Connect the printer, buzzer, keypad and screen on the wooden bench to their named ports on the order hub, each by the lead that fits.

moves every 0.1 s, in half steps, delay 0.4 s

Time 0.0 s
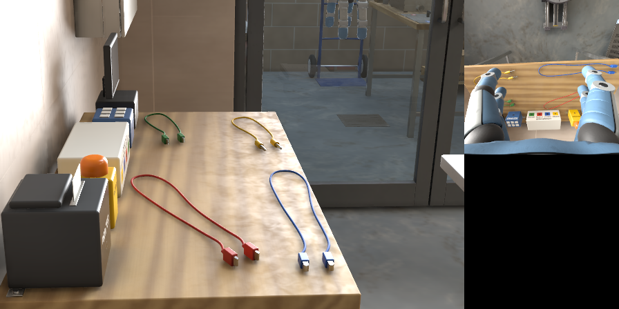C519 R557550606500600500505500400126t518426647i518574647m482574647r482426647e637457564

hold
R490506506500508500500t500504500i500496500m500496500r500504500
R472512516500520500500t500507500i500493500m500493500r500507500
R454520525500540500500t500510500i500490500m500490500r500509500
R443526529500558500500t500510500i500490500m500490500r500510500
R439528531500570500500t500508500i500490500m500490500r500510500
R438528529500574500500t500506500i500490500m500490500r500511500
R440526528500576500500t500505500i500489500m500489500r500511500
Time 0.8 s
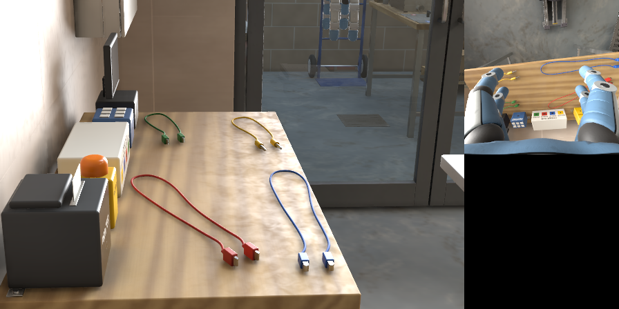C519 R553552608500600500494500400120t518432647i518568647m482568647r482432647e634457566

R440524528498576501500t500506500i500489500m500489500r500511500
R442522527498576501500t500507500i500489500m500489500r500511500
R442524527500578500500t500508500i500489500m500489500r500511500
R444522527500578500500t500508500i500489500m500489500r500511500
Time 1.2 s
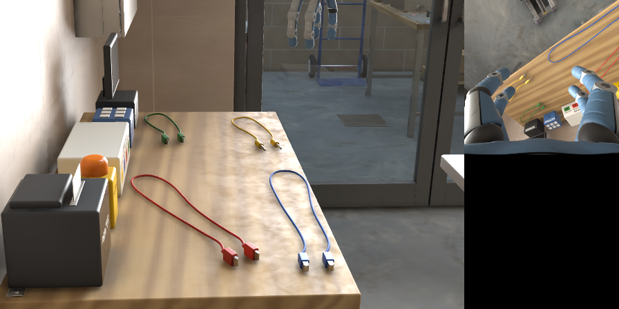C519 R540558614501600500446500416097t518442647i518555647m482555647r482445647e619459573

R444522527498578501500t500508500i500489500m500489500r500511500
R443520529498578501500t500508500i500489500m500489500r500511500
R443522531500578500500t500508500i500488500m500488500r500512500
R444520533500578500500t500509500i500494500m500494500r500506500
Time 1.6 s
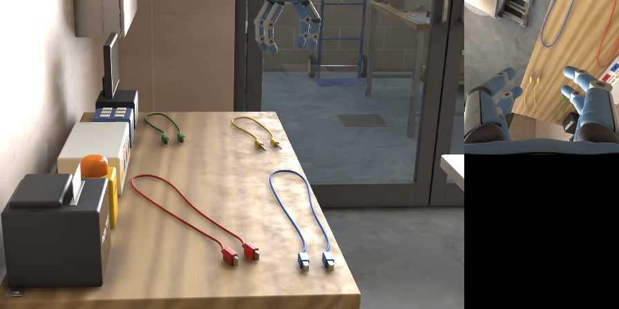C519 R528563620501600499409500459075t518451647i518542647m482542647r482458647e606462580

R444520533500578500500t500510500i500494500m500494500r500506500
R445520535499578503500t500511500
R448522536499578503500t500502499i500497499m500497499r500503499
R448520538501580502500t500512497i500482494m500482494r500518494
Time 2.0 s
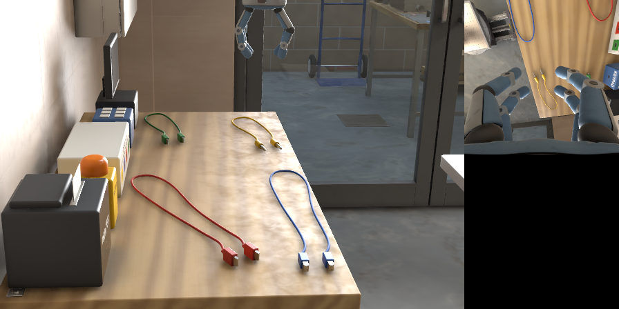C519 R516567627500600498401501516051t518461647i518529647m482529647r482471647e595468586

R448520538500580500500t500503500i500499500m500499500r500501500
R450520541501578502500t500503501i500503501m500503501r500497501
R450522543501578502500t500499501
R452522543501578502500
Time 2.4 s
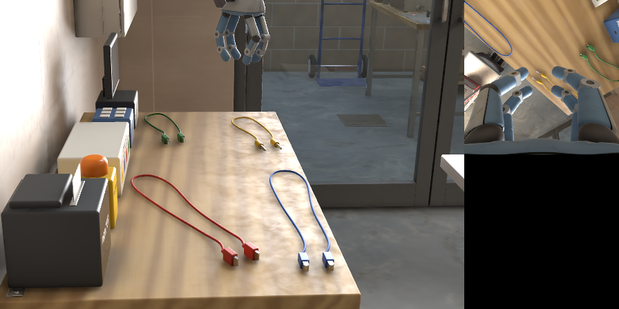C519 R504572635498600497426500567037t518471647i518524646m482524646r482476646e584475592

R454524542499578503500
R454524542501578502500
R455524544501578502500
R453526544501576502500
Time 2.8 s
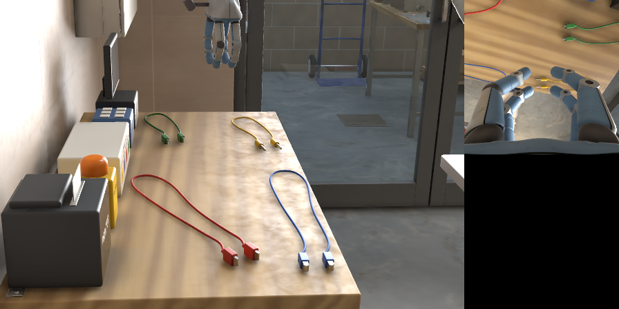C519 R493576643497600499476500597031t518476647i518523646m482523646r482477646e575483599

R454526546501576502500
R453530544501576502500
R454530546501576502500
R455534544500570500500
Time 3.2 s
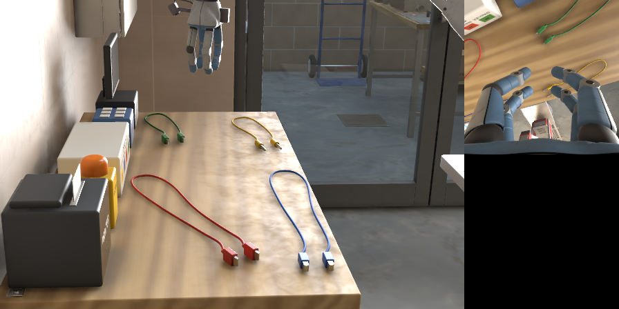C519 R485581652496600501526500597032t518476647i518524646m482524646r482477646e566494605

R458536540500564500500
R469540530503548501500
R484540515503530501500
R495528504501514502500
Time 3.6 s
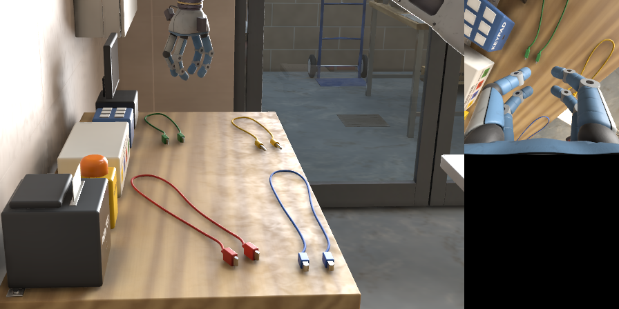C519 R475587661497600503573500568032t518476647i518524646m482524646r482476646e557509611

R498514501
R500502500500500500500
hold
hold
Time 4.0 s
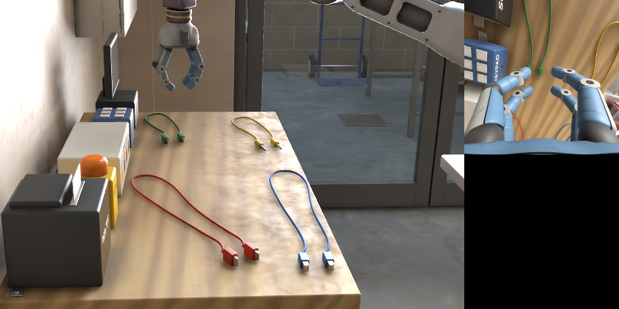C519 R468596668498600505593500536032t518476647i518524646m482524646r482476646e550526616

R500514500
R500536500
R500560500
R500574500
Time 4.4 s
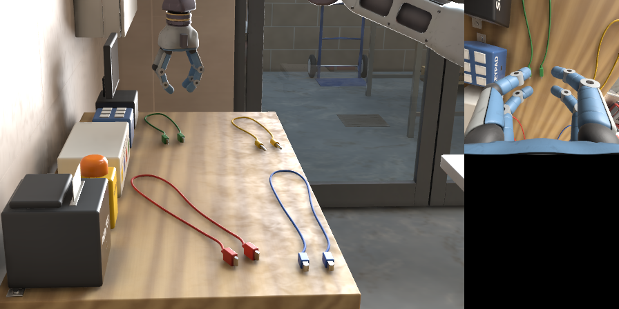C519 R468597668498600505593500536032t518476647i518524646m482524646r482476646e550527616

R500570500
R499554498500498500500
R497532499
hold
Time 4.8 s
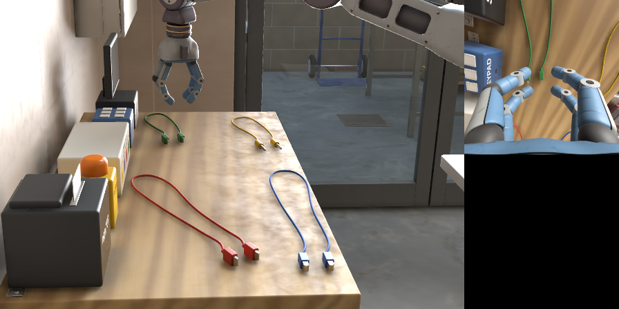C519 R468606668498600505593500536032t518476647i518524646m482524646r482476646e550528616

R501502502
hold
hold
R504502500496500510500t500504500i500496500m500496500r500504500
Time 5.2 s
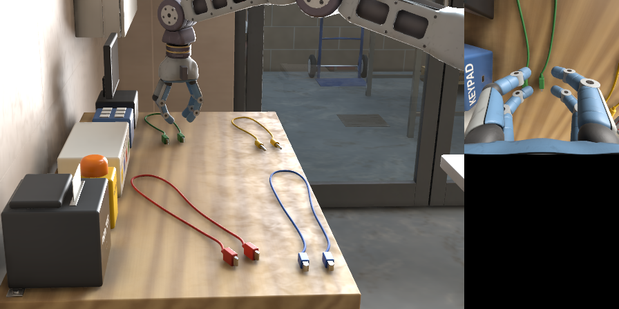C519 R468616668498600505593500537032t518476647i518524646m482524646r482476646e548533617

R512508504491500525500t500505500i500495500m500495500r500505500
R521510509486502536500t500505500
R522514506485502538500t500505500i500495500m500495500r500505500
R516516507490502528500t500504499i500493498m500493498r500507498
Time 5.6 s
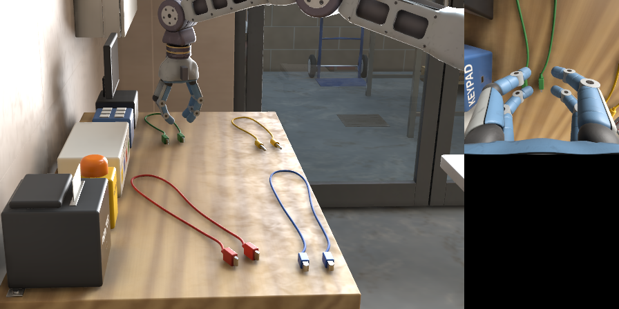C519 R468616668497600504593501537032t518476647i518523646m482523646r482477646e548533617

R508522503t500517493i500475489m500475489r500525489
R500526500499500503500t500501500i500499500m500499500r500501500
R500522500t500509497i500489496m500489496r500511496
R500516500t500493503i500510505m500509504r500491504
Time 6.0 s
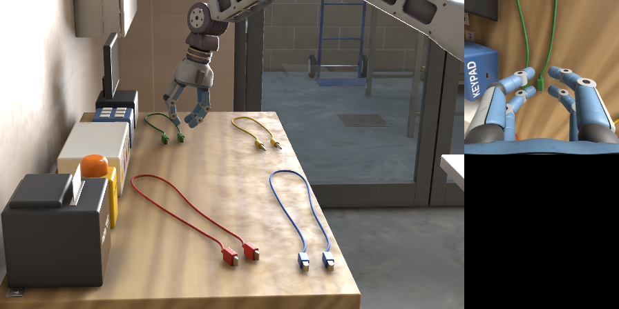C519 R472619669473596496590527534019t518483646i518518646m482518646r482482646e557519620

hold
hold
Rr500495502
hold
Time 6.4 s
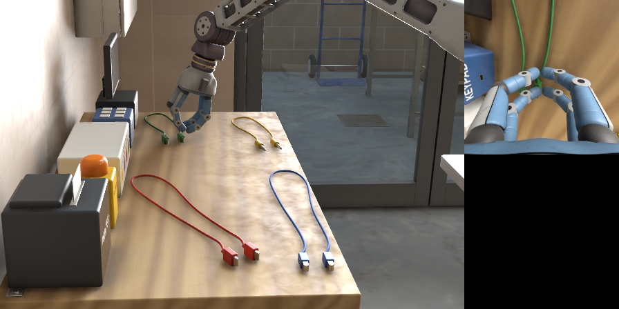C519 R472623669471595495589529534000t518492644i518506643m482507643r482493643e558520622

Ri500501500
R500502500
R500506500
hold
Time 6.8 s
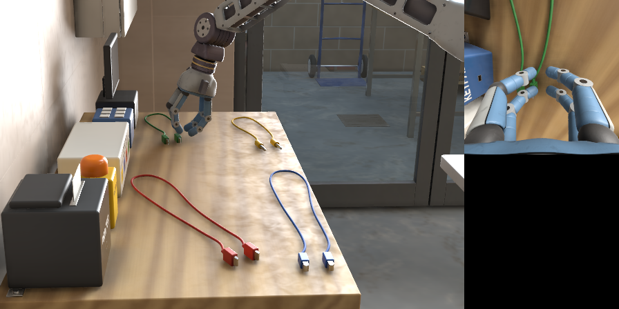C519 R472624669471595495589529534014t518484646i518515647m482515646r482485646e558520622

hold
R500502500497500503500
R500508496491498521500
R502514495485500538500
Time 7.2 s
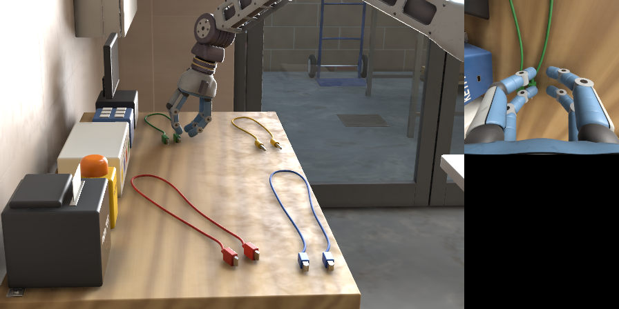C519 R472625669471595495589529534015t518484646i518515647m482515646r482485646e558520622

R499512496488500530500
R493506498497500514500
R487504494499500503500
R489502494501500497500m500503502
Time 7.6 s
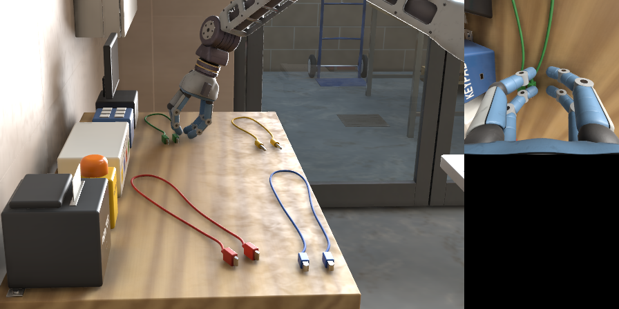C519 R471625668461592490586540533015t518484646i518515647m482515646r482485647e559520623

R487502494503500492500
R487504494504500490500m500504502
R491506493506500483500
R491506495509500475500t500501500i500499500m500502501r500502500
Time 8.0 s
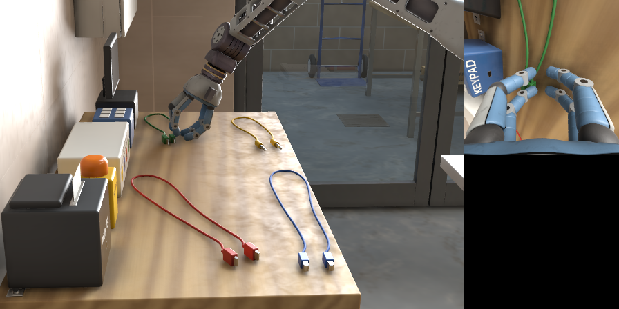C519 R470626668452587487581549531015t518484646i518515646m482513645r482484647e561519625

R494506496513500467500t500502500i500496499m500498500r500504499
R497508497514500464500t500509497i500487495m500488496r500514495
R497510499512500461500t500516493i500477489m500479490r500523489
R498510501509500458500t500499501i500503501m500505502r500496501
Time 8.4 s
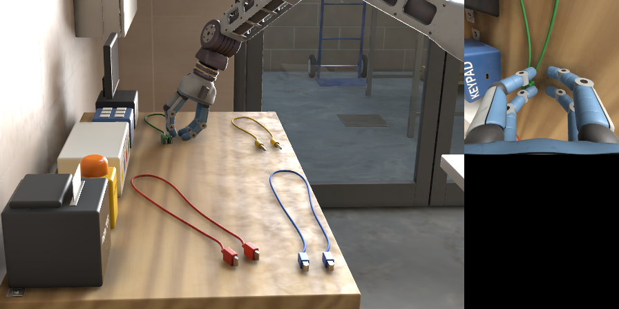C519 R468626667461592490586539533015t518484646i518515646m482513646r482485647e558521623

R501506502507500463500t500493503i500510504r500491503
R503508503505500479500t500492504r500490504
Rt500493503r500492503
Rr500494502
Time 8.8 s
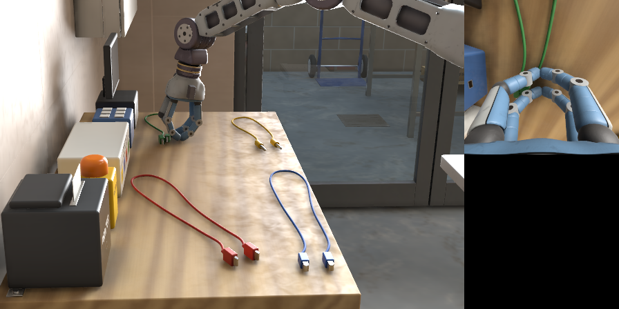C519 R468627666487599498592513536000t518492644i518504642m482506643r482494643e552529620

Rt501493503
hold
R500510500t501493503
R500508500t501494503m500499500r500499500
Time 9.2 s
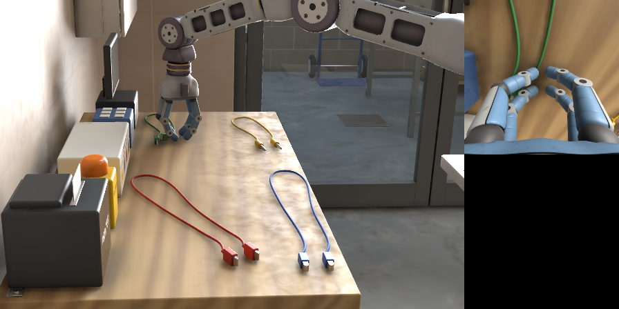C519 R469627667499600501593501536009t518488645i518514646m482514647r482485647e547541618

Rt500501501i500497500m500496500r500505500
Rt500504501i500496501m500495500r500506500
Ri500496500m500495499r500507499
Ri500495500m500494500r500507499
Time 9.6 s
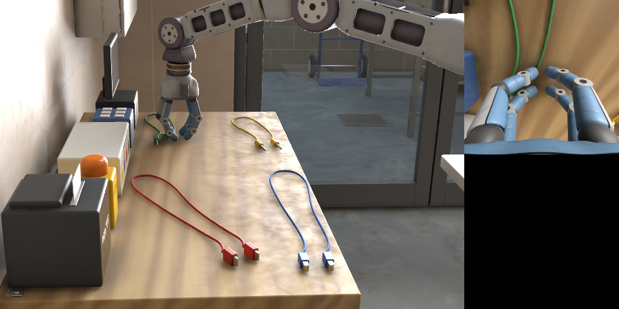C519 R469627667499600501593500536010t518487646i518514646m482514647r482484647e547541618

R504508500t500499500i500494500m500495500r500506500
Rm500495500r500505500
R504500500i500494500m500494500r500506500
R503486501i500494499m500493499r500507499
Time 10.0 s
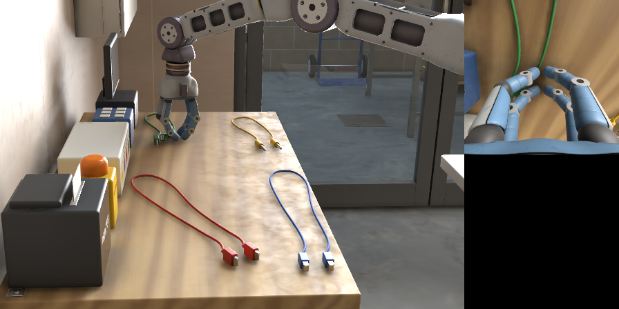C519 R468627667499600501593501536004t518490647i518510647m482509646r482490647e547541618

R503468501t500506498i500491496m500489495r500511495
R500456500t500520491i500475484m500471482r500529482
R500466500t500532480i500461467m500457464r500544464
Rt500536474i500455457m500451453r500550453
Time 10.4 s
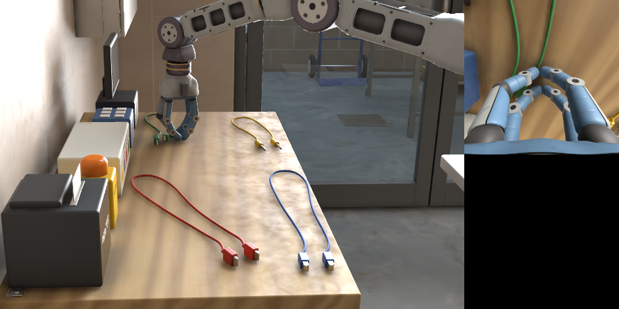C519 R469626667500600501593500536000t518489647i518504647m482506648r482493648e547541618

R500496500t500534474i500457458m500453455r500547455
Rt501528481i500463468m500460466r500541465
Rt501522485i500468475m500465473r500535472
Rt501516489i500476481m500473479r500528479
